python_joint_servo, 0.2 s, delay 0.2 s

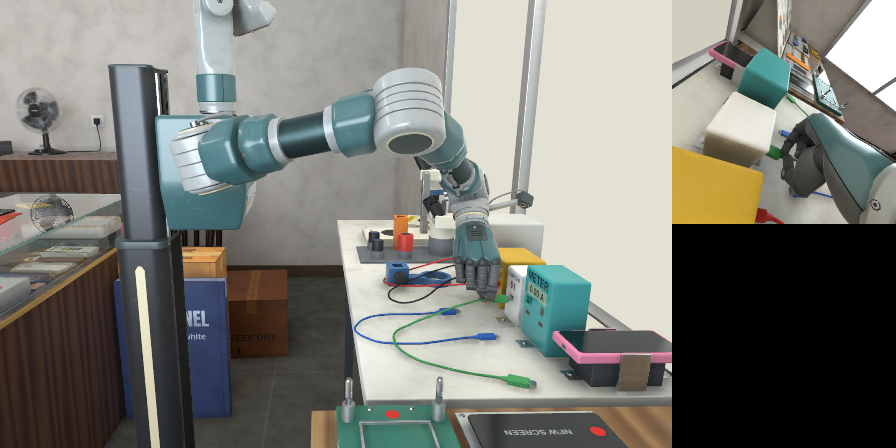R joints 106 25 -124 91 -93 102 -17, 540 -186 38, 7 -11 -99, -19 -98 9, 0, tips 10 42 107, 19 53 109, 7 45 64, -10 42 57, -21 41 52. Torso joints 584. Base. Camera 234 -969 358, 5 97 -22, 100 -5 1
arm.servo_j([1.842, 0.435, -2.166, 1.592, -1.618, 1.785, -0.289])
arm.gripper.move(0.000)
arm.move_thumb(0.010, 0.042, 0.107)
arm.move_index(0.019, 0.053, 0.109)
arm.move_middle(0.007, 0.045, 0.064)
arm.move_ring(-0.010, 0.042, 0.057)
arm.move_little(-0.021, 0.041, 0.052)
torso.move(0.584)
base.move(0.000, 0.000, 0.000)

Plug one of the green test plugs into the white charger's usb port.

arm.servo_j([1.848, 0.442, -2.164, 1.597, -1.625, 1.783, -0.285])
arm.move_thumb(0.020, 0.060, 0.095)
arm.move_index(0.023, 0.035, 0.096)
arm.move_ring(-0.010, 0.043, 0.056)
arm.move_little(-0.021, 0.041, 0.051)
